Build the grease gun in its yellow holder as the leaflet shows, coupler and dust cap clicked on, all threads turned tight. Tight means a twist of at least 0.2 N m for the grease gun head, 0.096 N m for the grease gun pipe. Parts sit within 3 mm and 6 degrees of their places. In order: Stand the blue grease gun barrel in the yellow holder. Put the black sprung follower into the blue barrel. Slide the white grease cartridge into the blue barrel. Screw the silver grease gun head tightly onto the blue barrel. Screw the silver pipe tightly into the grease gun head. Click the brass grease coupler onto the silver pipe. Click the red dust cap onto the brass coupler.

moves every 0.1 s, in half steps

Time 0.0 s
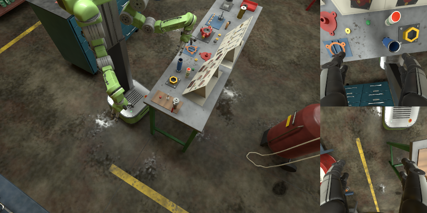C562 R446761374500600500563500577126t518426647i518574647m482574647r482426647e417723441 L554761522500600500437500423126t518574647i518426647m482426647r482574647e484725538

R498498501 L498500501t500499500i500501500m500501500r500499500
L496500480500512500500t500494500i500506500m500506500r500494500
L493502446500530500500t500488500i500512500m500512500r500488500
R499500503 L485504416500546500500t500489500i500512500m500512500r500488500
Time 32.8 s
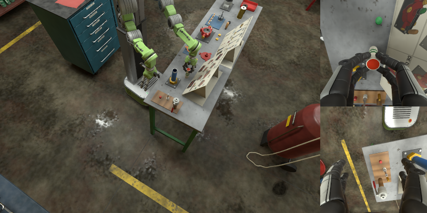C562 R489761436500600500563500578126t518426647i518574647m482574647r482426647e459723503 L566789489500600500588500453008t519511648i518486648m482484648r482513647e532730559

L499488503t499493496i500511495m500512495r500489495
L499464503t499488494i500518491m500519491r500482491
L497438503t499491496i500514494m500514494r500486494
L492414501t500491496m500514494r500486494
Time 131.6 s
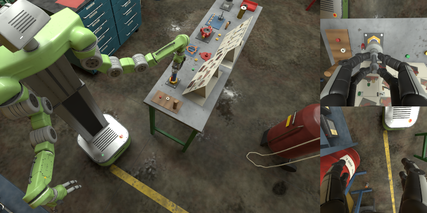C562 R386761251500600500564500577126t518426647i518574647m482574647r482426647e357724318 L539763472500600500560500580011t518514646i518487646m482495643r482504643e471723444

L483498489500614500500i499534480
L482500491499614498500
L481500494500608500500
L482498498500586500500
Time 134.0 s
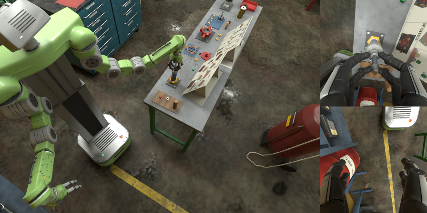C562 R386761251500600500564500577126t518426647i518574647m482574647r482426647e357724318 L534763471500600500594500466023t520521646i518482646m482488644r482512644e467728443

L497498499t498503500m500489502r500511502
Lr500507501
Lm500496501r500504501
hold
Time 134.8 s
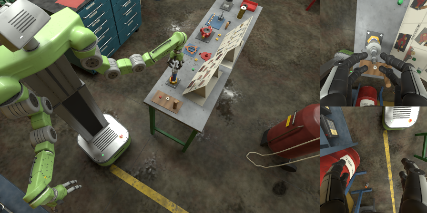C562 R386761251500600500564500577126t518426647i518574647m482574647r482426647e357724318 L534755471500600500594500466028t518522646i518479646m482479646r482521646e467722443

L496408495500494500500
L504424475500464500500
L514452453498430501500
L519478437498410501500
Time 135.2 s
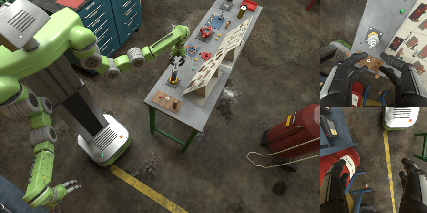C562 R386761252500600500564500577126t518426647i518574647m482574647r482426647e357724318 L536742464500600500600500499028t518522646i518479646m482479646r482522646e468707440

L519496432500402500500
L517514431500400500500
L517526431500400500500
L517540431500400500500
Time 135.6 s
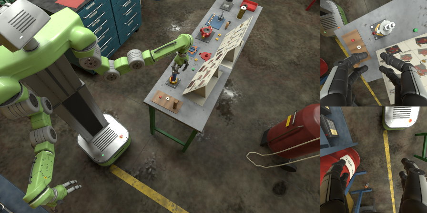C562 R386761251500600500564500577126t518426647i518574647m482574647r482426647e357724318 L540746450500600501575500566028t518522646i518479646m482479646r482522646e468703433

L517554431499400498500
L517570433499402498500e502532470
Re501500497 L516582435497406499500e507548472
L513590440497414499500e506548475
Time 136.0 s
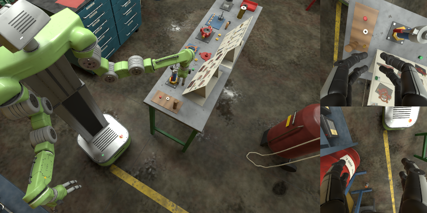C562 R386761251500600500564500577126t518426647i518574647m482574647r482426647e357724318 L544761436500600500515500599028t518522646i518479646m482479646r482522646e468709427

L512594449499424498500e505542477
L510600456500438500500
L507604466499448498500
L506604475499460498500
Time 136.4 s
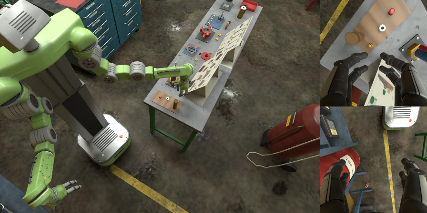C562 R386761251500600500564500577126t518426647i518574647m482574647r482426647e357724318 L546783427499600500471500596028t518522646i518479646m482479646r482522646e470717423

L502598482499472498500
L501574489499486498500
L499550496
L498524501
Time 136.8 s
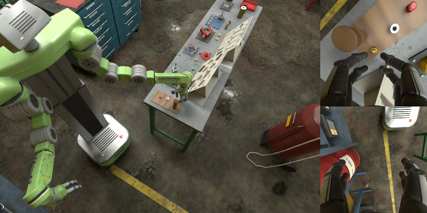C562 R386761251500600500564500577126t518426647i518574647m482574647r482426647e357724318 L547798425499600500463500593028t518522646i518479646m482479646r482522646e471723422

L496510501501500497500
hold
L498498501
hold
hold
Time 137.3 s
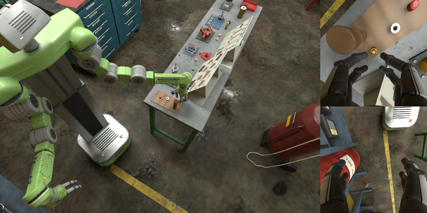C562 R386761251500600500564500577126t518426647i518574647m482574647r482426647e357724318 L547799425500600500463500593028t518522646i518479646m482479646r482522646e471724421

hold
hold
L497522499e506494500
L497546499
L498546501
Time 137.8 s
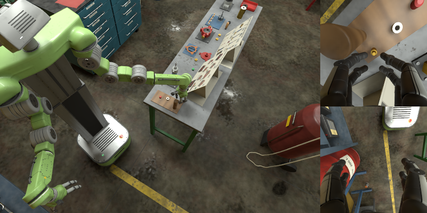C562 R386761251500600500564500577126t518426647i518574647m482574647r482426647e357724318 L547803425500600500463500593028t518522646i518479646m482479646r482522646e472724422

L498530501
L500514500
L497506499
hold
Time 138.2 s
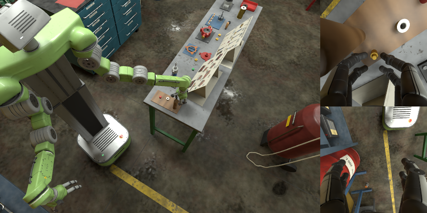C562 R386761251500600500564500577126t518426647i518574647m482574647r482426647e357724318 L547808425500600500463500593028t518522646i518479646m482479646r482522646e473725422

hold
hold
hold
L496500501t500496500i500504500m500504500r500496500
L496502501498500501500
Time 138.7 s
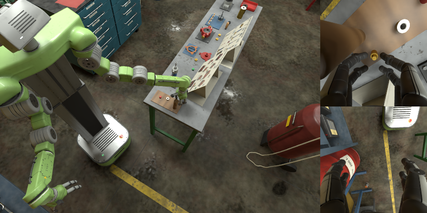C562 R386761251500600500564500577126t518426647i518574647m482574647r482426647e357724318 L547808425500600500463500593025t518520646i518480646m482480646r482521646e473725422

Lt500496500i500504500m500504500r500496500e500506500
Lt500496500i500504500m500504500r500496500
Lt500496500i500504500m500504500r500496500
Lt500496500i500504500m500504500r500496500
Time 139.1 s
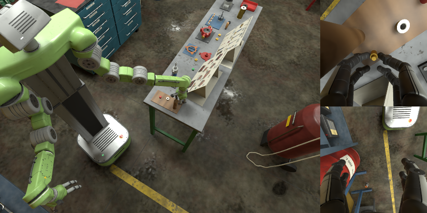C562 R386761251500600500564500577126t518426647i518574647m482574647r482426647e357724318 L547809425500600499463500593016t518516646i518484646m482485646r482516646e472726422

Lt500496500i500505500m500504500r500496500
Lt500501500i500499500m500504500r500496500
Lt500499500i500501500m500501500r500498500
Lt500493497i500510496m500508497r500492497
L498494501t500486494i500520491m500516492r500484492
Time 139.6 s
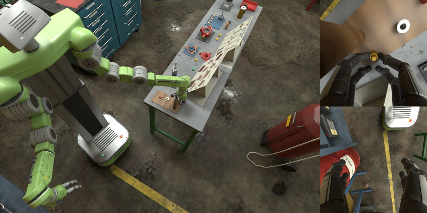C562 R386761251500600500564500577126t518426647i518574647m482574647r482426647e357724318 L547809425500600499463500593014t518515647i518485647m482489646r482511646e473726422

L498486501t500482492i500526488m500521489r500479489e496504499
L499464503i500524488e494498500
L500442506i500524488e494488502
L506416519e503470508
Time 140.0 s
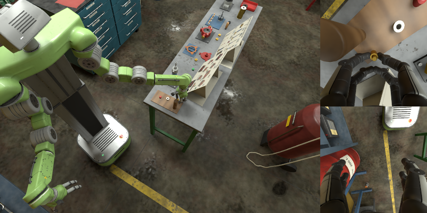C562 R386761251500600500564500577126t518426647i518574647m482574647r482426647e357724318 L548802426500600499463501593011t518514646i518487646m482495643r482506643e471726422

L509402533
L516394545500500500500
L514400554
L513402563e520458529
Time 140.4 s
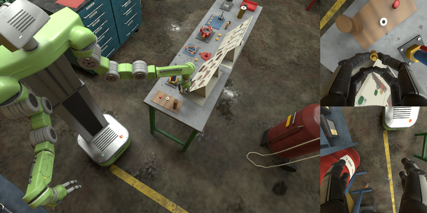C562 R386761251500600500564500577126t518426647i518574647m482574647r482426647e357724318 L551781434500600499462501593011t518514646i518487646m482495643r482506643e474716426

L509408571
L502412575
L497412577e515456537
L489416580e511462539
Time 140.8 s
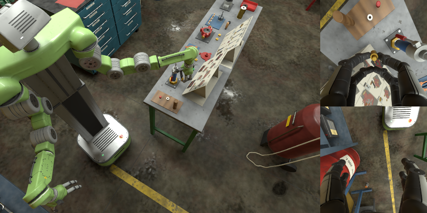C562 R386761251500600500564500577126t518426647i518574647m482574647r482426647e357724318 L552765448500600499463501593011t518514646i518487646m482495643r482506643e477708434

L484420584e505460540
L476424584
L467430583
L460436575e489472535
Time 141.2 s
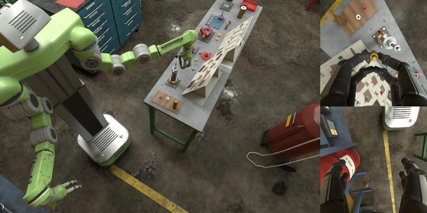C562 R386761252500600500564500577126t518426647i518574647m482574647r482426647e357724318 L548747467500600499463501593011t518514646i518487646m482495643r482506643e476699442

L461450564502500499500e487486530
L472480541e489498518
L483502518e496506508
L491510505501500502500e501510502
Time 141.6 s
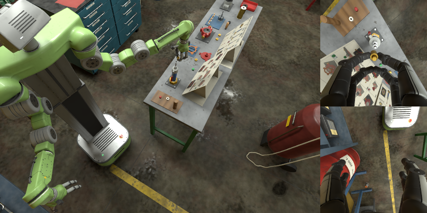C562 R386761252500600500564500577126t518426647i518574647m482574647r482426647e357724318 L542742477500600500463500593011t518514646i518487646m482495643r482506643e474698447

L496506501
hold
L496498499
hold
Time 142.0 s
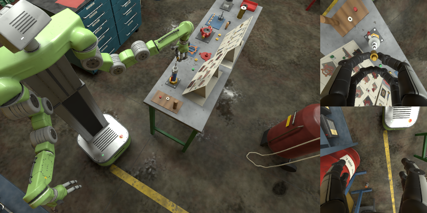C562 R386761251500600500564500577126t518426647i518574647m482574647r482426647e357724318 L542743477500600500463500593011t518514646i518487646m482495643r482506643e474699447

hold
hold
hold
L492502496504500501500
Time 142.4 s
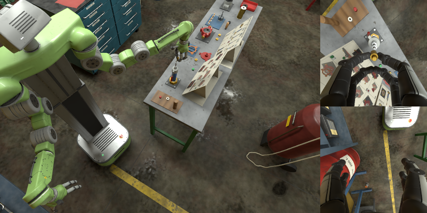C562 R386761251500600500564500577126t518426647i518574647m482574647r482426647e357724318 L542743477500600500463500593011t518514646i518487646m482495643r482506643e474699447

L486504496508500504500
L486504496508500504500
L489502498505500502500
L491506499
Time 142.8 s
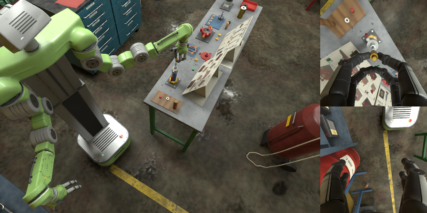C562 R386761251500600500564500577126t518426647i518574647m482574647r482426647e357724318 L540745477498600505463494593011t518514646i518487646m482495643r482506643e472701445

L496506499503500501500
L497510499
L497510499500500500500
L496510499
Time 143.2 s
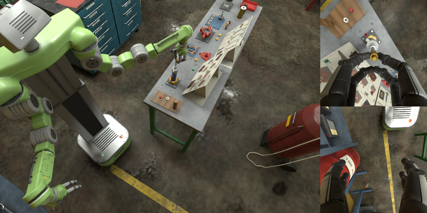C562 R386761251500600500564500577126t518426647i518574647m482574647r482426647e357724318 L540747477497600506463494593011t518514646i518487646m482495643r482506643e472703445

L496508501
hold
L497500499
hold
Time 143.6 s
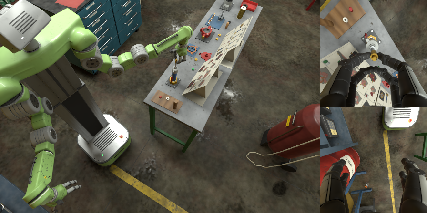C562 R386761251500600500564500577126t518426647i518574647m482574647r482426647e357724318 L540748477497600506463494593011t518514646i518487646m482495643r482506643e472704445

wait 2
Lt500491496i500512495m500508496r500492496
L496496501t500499500i500501500m500501500r500499500
Lt500501500i500499500m500499500r500501500
L496494499t500502500i500499500m500498500r500501500
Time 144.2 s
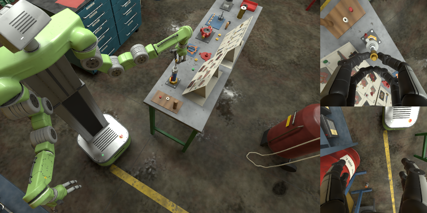C562 R386761251500600500564500577126t518426647i518574647m482574647r482426647e357724318 L540748477497600506463494593014t518515647i518485647m482494644r482507644e472704445

L497482499t500502500i500499500m500498500r500502500
L497468499t500502500i500498500m500498500r500502500
L496462499t500502500m500498500r500502500
L496468499m500495501r500505501
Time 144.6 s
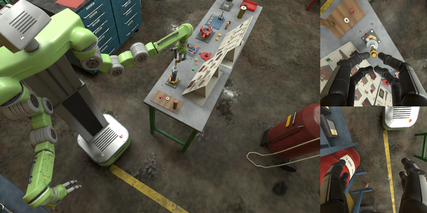C562 R386761251500600500564500577126t518426647i518574647m482574647r482426647e357724318 L540743477497600506463494593018t518518647i518483647m482491644r482509644e472700445

L496480501i500499500m500493502r500507502
L498488501i500499500m500493502r500507502
Li500499500m500494502r500506502
Li500499500
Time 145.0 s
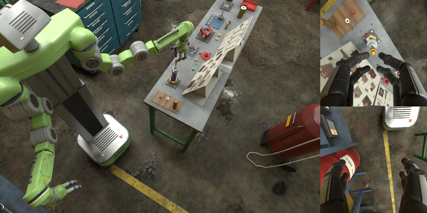C562 R386761251500600500564500577126t518426647i518574647m482574647r482426647e357724318 L540741477497600506463494593020t518518646i518482647m482484646r482516646e473698445

Lm500497501
hold
Lr500501500
hold
L496498499499500498500t500498500i500503500m500503500r500498500
L496500499494500496500t500495500i500505500m500505500r500496500
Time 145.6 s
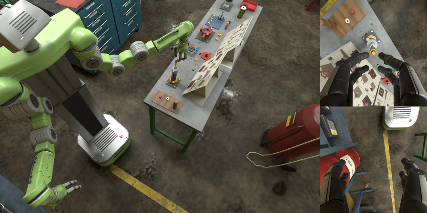C562 R386761251500600500564500577126t518426647i518574647m482574647r482426647e357724318 L540741477498600505463494593020t518518646i518482647m482482647r482518646e473698445

L496502501490500495500i500505500
L496502501490500497500t500495500i500505500m500505500r500496500
Lt500495500i500505500m500505500r500496500
Lt500495500i500505500m500505500r500496500
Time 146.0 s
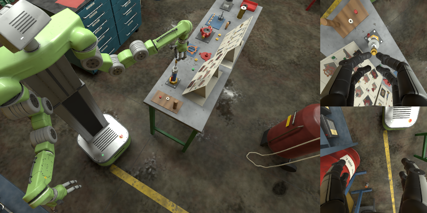C562 R386761252500600500564500577126t518426647i518574647m482574647r482426647e357724318 L540741477500600500462500593008t518512646i518488647m482488647r482513646e472698446

Lt500495500i500505500m500505500r500495500
L496502499t500495500i500505500m500505500r500495500
L496508499t500495500i500505500m500505500r500495500
L496512499t500497500m500504500r500495500
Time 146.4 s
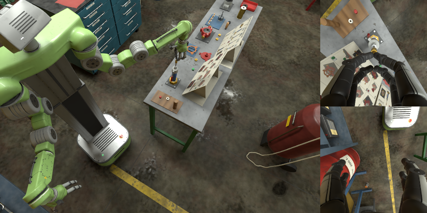C562 R386761251500600500564500577126t518426647i518574647m482574647r482426647e357724318 L540742477500600500462500593000t518506647i518492647m482493647r482508647e472699446

L496516499t500496498i500507496m500506497r500495497
L497520499t500495497i500510495m500508496r500492496
L499524498r500493496
L500522500t500494498i500511496m500508496r500492497
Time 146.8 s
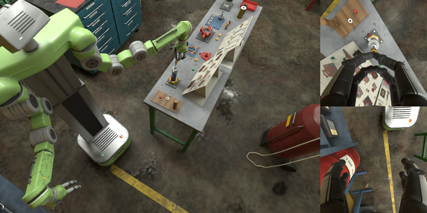C562 R385761251500600500564500577126t518426647i518574647m482574647r482426647e357724318 L540742477500600500462500593000t518505646i518492646m482495646r482507646e472699446

Li500512495m500509496r500491496
Lt500493497i500513494m500511495r500490495
Lt500492497i500515494r500488495
Lt500491496i500516493m500513493r500487494
Lt500490496i500517492m500514493r500486493
L497522499t500489495i500519491m500515492r500485492
Lt500489495i500520491m500516492r500484492
L497520499i500520490m500517491r500484492
L498508501t500495497i500513494m500509495r500491495
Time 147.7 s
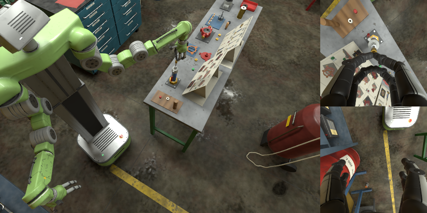C562 R385761251500600500564500577126t518426647i518574647m482574647r482426647e357724318 L540742477500600500463500593000t518505645i518493646m482495646r482506646e472699446

L498496501t500506500i500498498m500495499r500504499
L498490501t500514501i500488500m500486501r500513501
L496488501t500514501i500486501m500485501r500514501
L494488500t500510501
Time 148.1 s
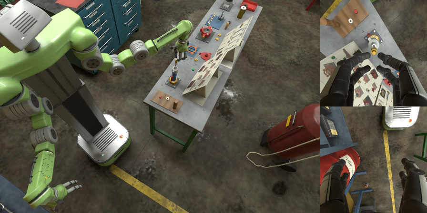C562 R386761252500600500564500577126t518426647i518574647m482574647r482426647e357724318 L540741477500600500463500593019t518518646i518483646m482483646r482517646e472698446

Lr500505501
hold
hold
hold
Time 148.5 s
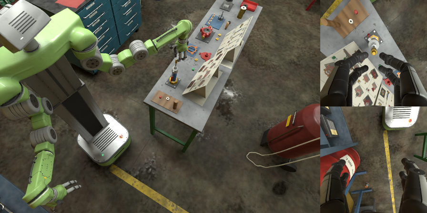C562 R386761251500600500564500577126t518426647i518574647m482574647r482426647e357724318 L540741477500600500462500593025t518520646i518480647m482480646r482520647e472698446

hold
hold
L484480478500508500500t500503500i500497500m500497500r500503500
L470466455500518500500
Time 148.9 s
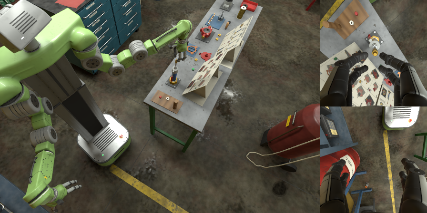C562 R386761252500600500564500577126t518426647i518574647m482574647r482426647e357724318 L538739474500600500466500594027t518522646i518479647m482478647r482521647e471697445

L455480431500528500500i500497500
L446510415500534500500
L445538413498536501500
L448558421499534503500
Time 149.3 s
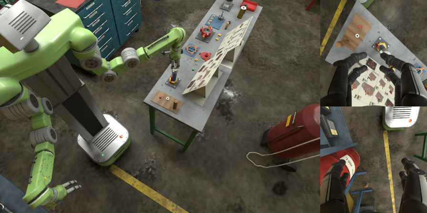C562 R386761251500600500564500577126t518426647i518574647m482574647r482426647e357724318 L528742457501600500489500599031t518523646i518477647m482477647r482523647e460703436

L455574429499530503500
L458582434499528503500
L461588441499524503500
L465592448498522501500
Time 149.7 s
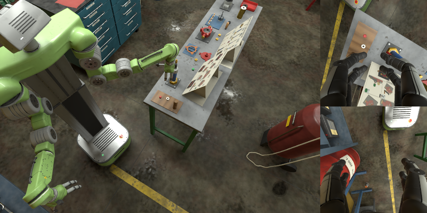C562 R386761251500600500564500577126t518426647i518574647m482574647r482426647e357724318 L520760444500600501508499600031t518523646i518477647m482477647r482523647e449717428

L469598453498520501500
L472602457498518501500
L475604464500514500500
L480604471500512500500
